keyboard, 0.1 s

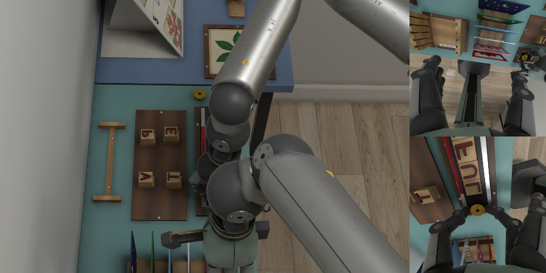R 83 1178 635, -1 100 1, 100 1 -8, 27, tips 0 -24 145, 23 96 135, 0 21 147, -23 97 134. L 77 964 397, 0 100 0, -9 0 100, 126, tips 0 76 145, 23 -74 147, 0 -74 147, -23 -74 147. Base. Camera 1214, 4 84 55, 100 -5 0

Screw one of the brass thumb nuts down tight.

R> q12 z4 ring 0 1 -1
